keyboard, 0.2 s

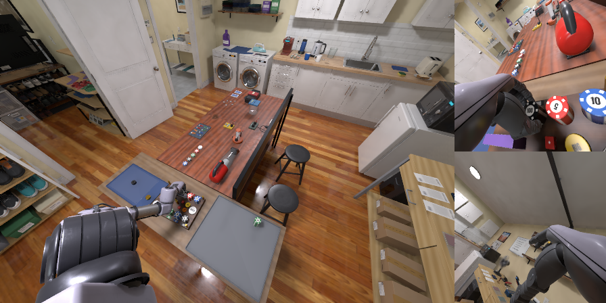R 263 570 -213, 76 47 45, 41 -88 24, 96, tips 15 -12 123, 26 105 124, 5 106 125, -16 106 122, -40 102 103. L -293 930 465, 0 100 0, 1 0 -100, 32, tips 16 -23 124, 23 -70 125, 5 -69 125, -12 -43 56, -28 -40 51. Base. Head 59 48. Camera 998, 0 75 67, 100 0 0

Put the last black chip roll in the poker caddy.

L> f1 w1 x14 thumb -3 17 4 index 1 -6 2 middle 0 -10 3 little 0 1 0
